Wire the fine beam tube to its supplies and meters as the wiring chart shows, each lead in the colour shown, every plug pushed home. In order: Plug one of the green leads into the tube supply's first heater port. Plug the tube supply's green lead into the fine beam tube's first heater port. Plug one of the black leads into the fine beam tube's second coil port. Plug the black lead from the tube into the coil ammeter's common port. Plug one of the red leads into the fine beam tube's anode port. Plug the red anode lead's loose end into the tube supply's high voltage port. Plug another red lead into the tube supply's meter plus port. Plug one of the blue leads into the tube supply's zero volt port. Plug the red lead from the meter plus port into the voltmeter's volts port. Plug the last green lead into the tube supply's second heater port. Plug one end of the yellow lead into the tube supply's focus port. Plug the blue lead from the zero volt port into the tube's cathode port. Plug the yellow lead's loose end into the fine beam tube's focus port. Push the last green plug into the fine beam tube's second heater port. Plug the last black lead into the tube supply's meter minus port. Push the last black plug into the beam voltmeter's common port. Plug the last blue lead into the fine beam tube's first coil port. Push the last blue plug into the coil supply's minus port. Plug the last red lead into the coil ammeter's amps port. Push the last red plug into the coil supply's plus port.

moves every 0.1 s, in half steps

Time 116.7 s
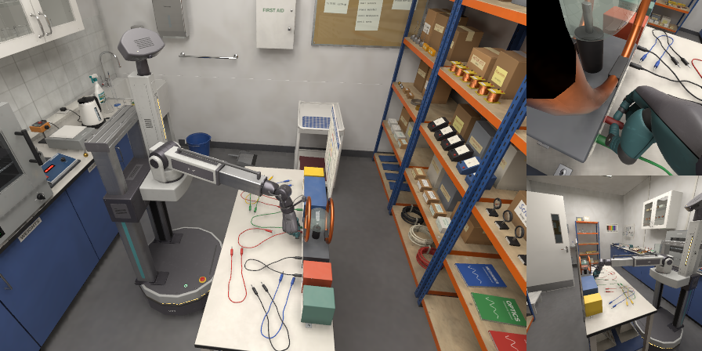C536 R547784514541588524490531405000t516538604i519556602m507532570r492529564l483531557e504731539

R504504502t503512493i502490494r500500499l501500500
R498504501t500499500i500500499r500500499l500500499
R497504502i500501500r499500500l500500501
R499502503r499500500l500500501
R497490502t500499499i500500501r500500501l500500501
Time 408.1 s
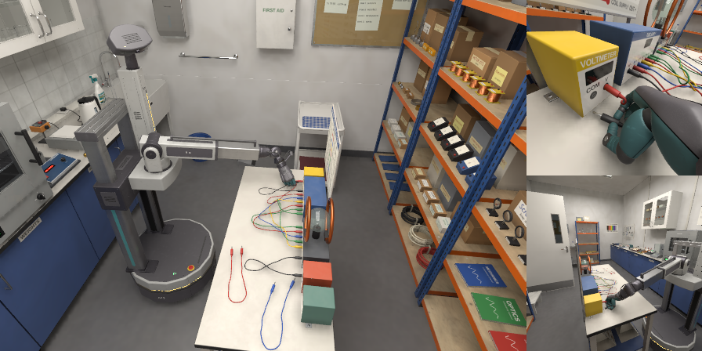C536 R550793624545588512520503402000t519537603i519558602m507534581r492530574l483531566e495745641

Ri502490495m500499496r500499496l501499496
Rm500499496r500499496l501499496
R504504500t499510495m500499496r500499496l501500496
R503494501500502500500m500499496r500499496
R493490504499508498500i499491495m500499496r500499496l500500498
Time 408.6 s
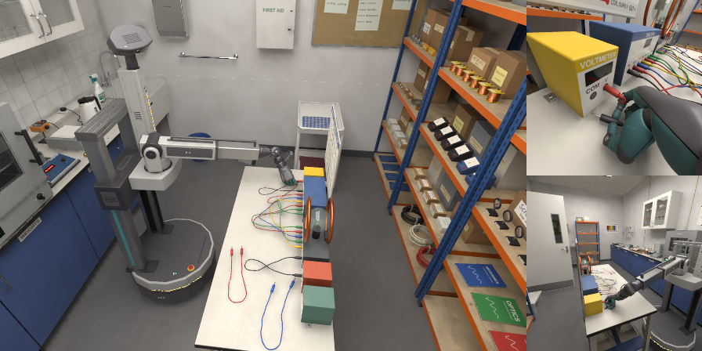C536 R550792624545588512520503402000t518537604i522557603m507532575r492529569l484530560e495745642

R480488506497514499500i499491495m500500496r500499496l500500498
R471486507496518500500r500500496
R471482507494522499500m500501498l500501499
R481476503497524499500m500501498
R493470500498526501500
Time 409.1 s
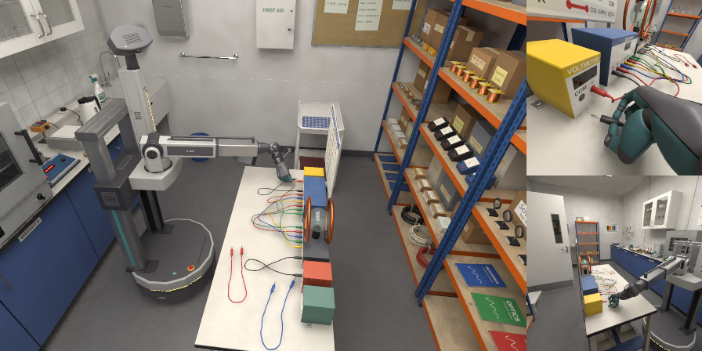C536 R544788626547588502502500400000t517537604i521558603m507533571r492528565l483531557e492742648

R499474498498522501500r500501497
R501482497500516500500
Rt501509495i500492496
R502498499t501505497i499495498l501500500
Rl501500501
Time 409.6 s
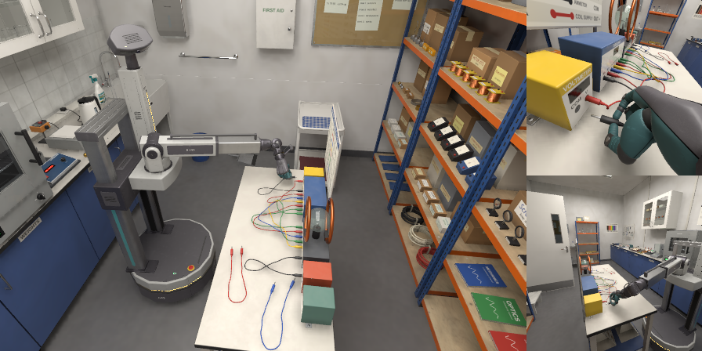C536 R544783625547588495490500400000t517537604i521558603m507533570r492529564l483531557e496738651

Ri500495498m500500501r499500499
hold
Rt500505497
hold
hold
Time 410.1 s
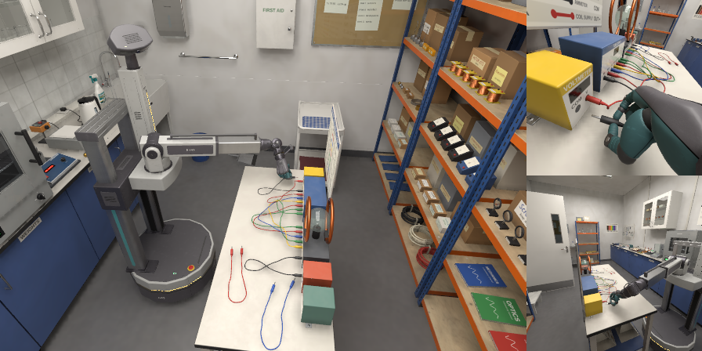C536 R544783626547588495490500400000t517536604i519558604m507533571r492529564l483531556e496738651

R512498497501504502500
R524498496499508503500
R527500497499508503500
R524500496501506502500
R521498496
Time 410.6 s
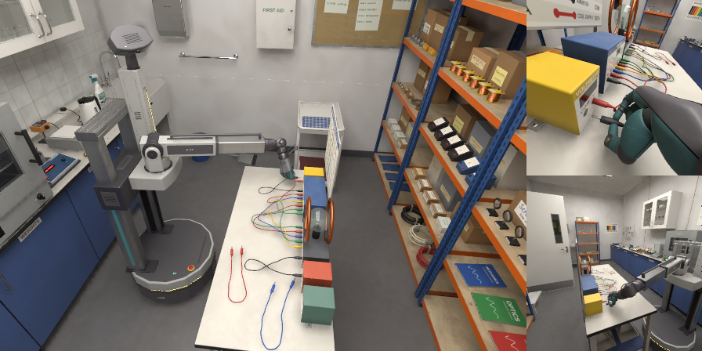C536 R549783625545589493485500401000t517536604i519558604m507533571r492529564l483531556e503738652

R517498496
R512500497
R509500496
R506500498
R503500498i501494496
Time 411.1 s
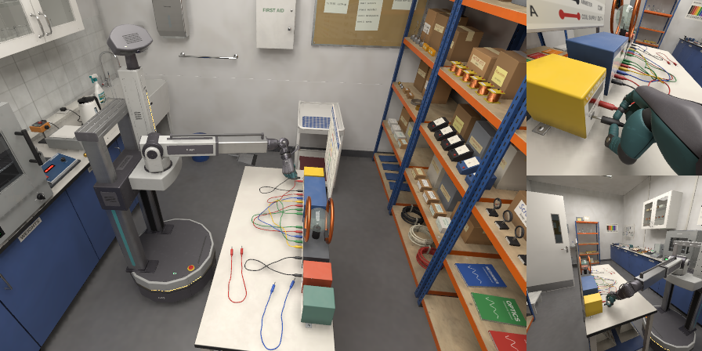C536 R552783625545589493485500401000t516537604i519558604m507533571r492529564l483531556e506738651

Rt501506497i501493495r500500499
Rt501507497i501492495m500500499
Rt502508496i502491495
Rt502509495i502491495
Rt502510494i502490494
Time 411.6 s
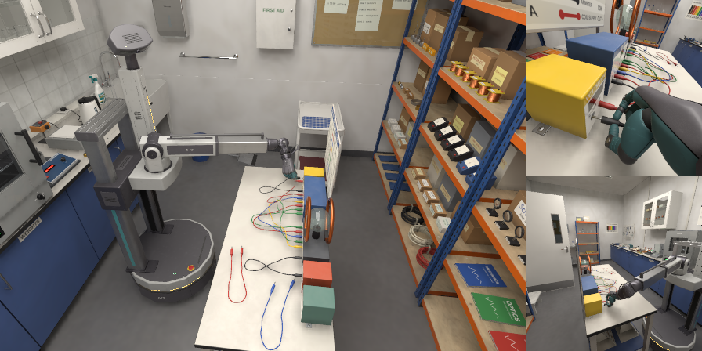C536 R552783625545589493485500401000t516536604i521557603m507533570r492529564l483531557e506738651

R496500500t503511494i501491495
R488500500
R486500500t502510494i499493496
R486500500t502507496i496496498
Rt502506496i497498499
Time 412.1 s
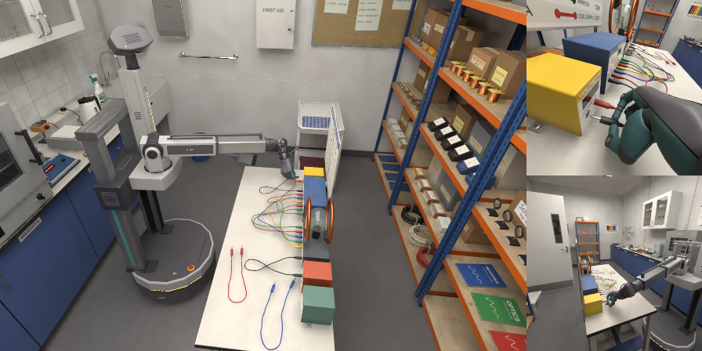C536 R549783625545589493485500401000t516536605i520556603m507533570r492529564l483531557e503738652

Rm500500501
Rt501505497i501496498
hold
hold
R484508501500496500500t500504498m500500501l501500502
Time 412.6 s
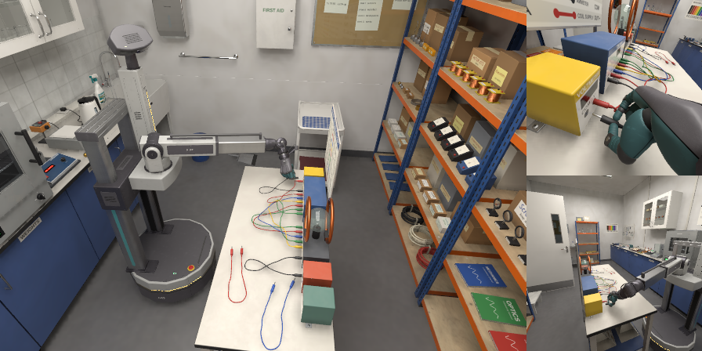C536 R549783625545589493485500401000t517537604i519557604m507533571r492529564l483531557e503738652

R469516501502492499500t500503498m500500502r500501500l501500503
R466520503503490498500i500497498m500500503r500500501l501500504
R471524502503490498500m500500504r499500502
R479524501504492500500r499500502l500500504
R487520499504492500500m500501503r499500502
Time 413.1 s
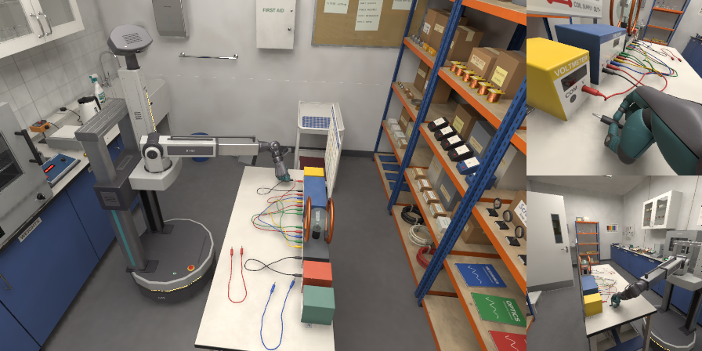C536 R541789626547588499493503400000t517537604i519557603m507533575r492529568l483531560e493742650

R494512499m500501503l500500503
R499504498l501501503
Rt500502499
hold
Rr500500499
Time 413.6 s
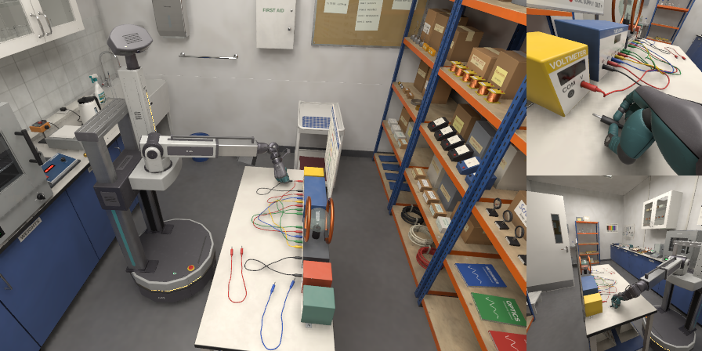C536 R541790626547588501495504400000t517537605i519557603m507533577r492529570l483531562e491743649

Rt500501500i500499500r500500499l500499500
Rt500500499i500501500l500500499
Rt500499499
Rt500499500i500502500
Rt500497500i499503501m500501502r500500502l500500502
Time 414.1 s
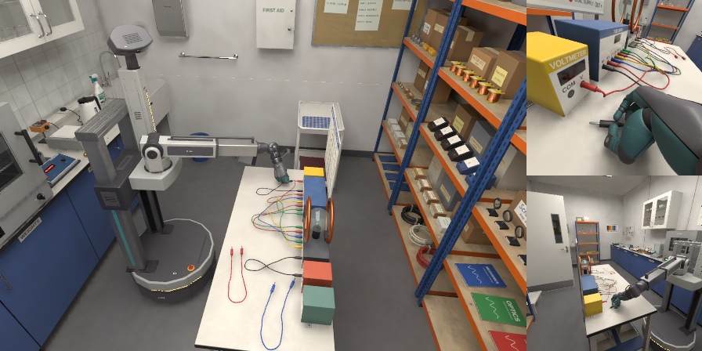C536 R541790626547588501495504400000t517536604i519558603m507533578r492529569l482531561e491743649

Rt500494500i499506501m500501505r500500504l500501506
Rt501492500i499508501m500502507r500501506l500501505
Rt500494500i499507501m500501505r500502506l500502504
Rm500501503r500501503l500501502
Rm499501503r500501502l500501504
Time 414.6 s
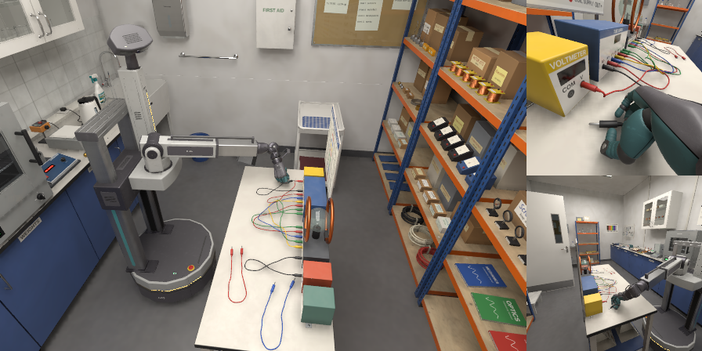C536 R541790626547588501495504400009t517528604i518567605m507535585r492531577l482532568e491743649

hold
hold
Rr500500501
hold
R501496497
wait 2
R502498499
